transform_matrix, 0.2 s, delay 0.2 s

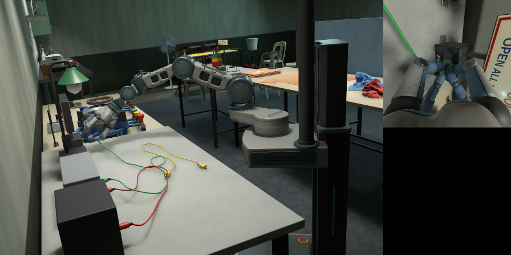R 855 77 69, 64 45 -62, 76 -33 55, 11, tips 0 -20 156, 11 0 152, 0 10 153, -19 0 156. Base. Camera 60 1387 502, 23 -93 -29, -97 -21 -10
matrix: -0.048 0.765 0.642 0.855 0.828 -0.330 0.454 0.077 0.559 0.553 -0.618 0.069; gripper: 0.011; thumb: 0.000 -0.020 0.156; index: 0.011 0.000 0.152; middle: 0.000 0.010 0.153; ring: -0.019 0.000 0.156
base: 0.000 0.000 0.000

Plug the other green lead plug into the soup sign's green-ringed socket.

matrix: -0.051 0.764 0.643 0.859 0.827 -0.328 0.456 0.081 0.559 0.556 -0.615 0.069; gripper: 0.000; thumb: 0.000 -0.003 0.147; index: -0.004 0.000 0.142; middle: 0.000 -0.005 0.142; ring: 0.006 0.000 0.142
